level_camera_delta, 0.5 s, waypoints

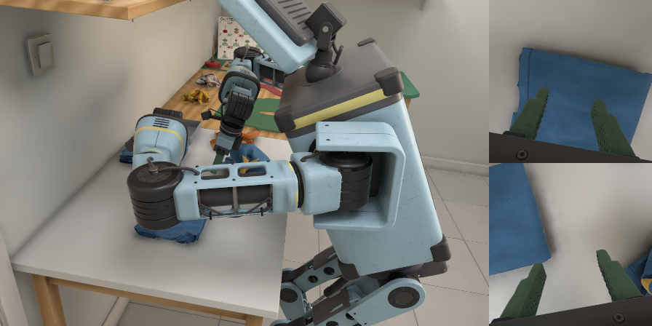R -35 581 1024, -26 96 5, 16 -1 99, 60. L -182 594 872, -11 99 1, 15 0 99, 51. Base. Camera 691, 4 49 87, 100 -9 0

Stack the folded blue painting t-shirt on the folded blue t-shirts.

R497505483500500500500 L485475574500500506509
